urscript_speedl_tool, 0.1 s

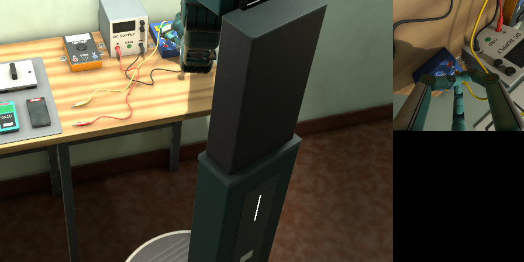R 1 1229 1696, -51 73 46, -55 -68 48, 0, tips 0 -1 143, 10 6 148, -10 6 148. Base. Camera 1311, 5 70 71, 100 -8 0

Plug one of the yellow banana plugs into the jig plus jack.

speedl(in_tool([0.000, 0.000, 0.000, 0.00, 0.00, 0.00]), a=5)
rq_move(235)
set_thumb([0.000, 0.000, 0.000])
set_index([0.000, 0.000, 0.000])
set_middle([0.000, 0.000, 0.000])
set_base([0.000, 0.000, 0.00])
